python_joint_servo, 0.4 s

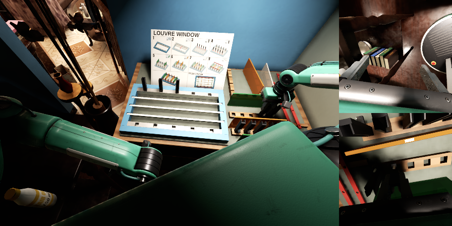R joints 42 98 -79 104 87 -54 -144, 346 -634 92, -1 0 -100, 49 87 0, 17. L joints 77 4 -120 123 -111 100 -98, 298 65 90, 16 46 -87, -66 -61 -44, 110. Torso joints 793. Base. Head -24 56. Camera 120 -32 713, 52 -22 -83, -40 -92 0
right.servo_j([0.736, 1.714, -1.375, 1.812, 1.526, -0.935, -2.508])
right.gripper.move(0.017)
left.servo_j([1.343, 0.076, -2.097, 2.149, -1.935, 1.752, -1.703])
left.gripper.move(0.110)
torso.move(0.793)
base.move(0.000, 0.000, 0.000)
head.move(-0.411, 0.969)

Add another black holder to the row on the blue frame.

right.servo_j([0.774, 1.773, -1.286, 1.891, 1.558, -1.053, -2.366])
right.gripper.move(0.000)
head.move(-0.412, 0.968)
